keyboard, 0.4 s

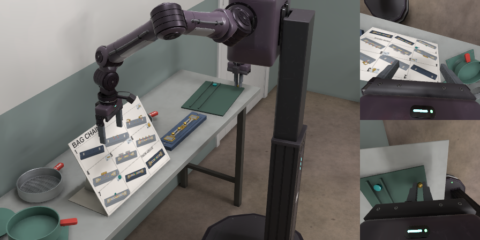R 279 1216 2467, 0 100 0, 86 0 -52, 13. L -258 971 1608, 0 100 0, -38 0 -93, 110. Base. Camera 1259, -1 50 87, 100 2 0

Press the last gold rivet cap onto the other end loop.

R> a35 r18 s47 x13
